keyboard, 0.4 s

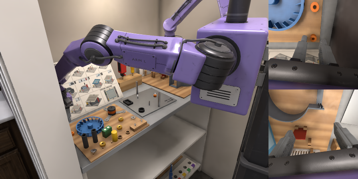R 207 350 1136, 0 100 0, -55 0 -84, 94. L -343 472 679, -2 100 -2, -84 -3 -54, 30. Base. Camera 522, -2 44 90, 100 5 0

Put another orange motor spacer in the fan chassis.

L> f16
